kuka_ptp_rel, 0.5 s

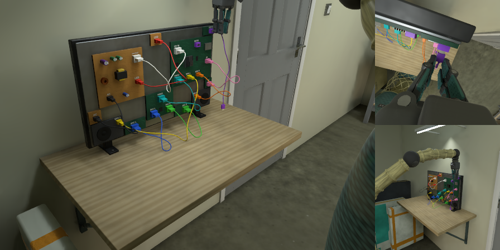R joints 134 18 34 49 -36 -90 5, 937 -288 407, 7 1 -100, 11 -99 0, 16. Torso joints 549. Camera 14 575 589, 71 -54 -45, -60 -80 1

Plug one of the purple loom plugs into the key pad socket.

PTP_REL {A1 -2.58, A2 -1.71, A3 0.11, A4 -5.20, A5 0.47, A6 -1.66, A7 -1.62}
GRIP(0.1)
